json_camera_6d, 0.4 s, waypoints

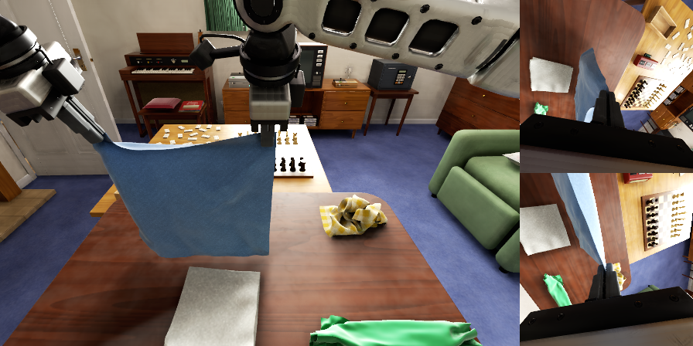R 12 -59 393, 1 54 84, 0 -84 54, 2. L -273 -65 390, 17 57 81, -12 -80 59, 2. Base. Head 0 34. Camera 1293, 0 -83 -57
{"right": {"position": [0.012, -0.059, 0.393], "rotation": [-1.000, 0.003, 0.004, -0.001, -0.843, 0.538], "gripper": 0.002}, "left": {"position": [-0.273, -0.065, 0.390], "rotation": [-0.979, 0.193, 0.070, -0.116, -0.800, 0.588], "gripper": 0.002}, "base": [0.000, 0.000, 0.000], "head": [0.000, 0.601]}

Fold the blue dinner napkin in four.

{"right": {"position": [0.012, -0.053, 0.442], "rotation": [-1.000, 0.004, -0.004, -0.006, -0.872, 0.490], "gripper": 0.004}, "left": {"position": [-0.274, -0.059, 0.438], "rotation": [-0.980, 0.164, 0.109, -0.088, -0.860, 0.503], "gripper": 0.004}, "base": [0.000, 0.000, 0.000], "head": [0.000, 0.602]}
